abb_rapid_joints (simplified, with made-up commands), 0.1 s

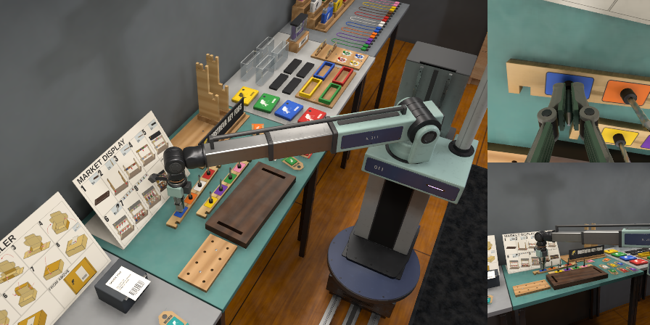R joints 50 87 196 191 0 -87 25, 590 -651 841, 0 0 -100, -97 -25 0, 6. Torso joints 625. Base. Camera 1497 107 2148, -64 -35 -68, -48 87 0
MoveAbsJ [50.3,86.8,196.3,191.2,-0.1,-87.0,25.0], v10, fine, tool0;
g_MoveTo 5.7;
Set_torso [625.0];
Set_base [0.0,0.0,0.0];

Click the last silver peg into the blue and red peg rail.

MoveAbsJ [50.3,86.9,196.1,191.1,0.0,-86.9,24.9], v10, fine, tool0;
g_MoveTo 26.0;
Set_base [-0.1,0.0,0.0];
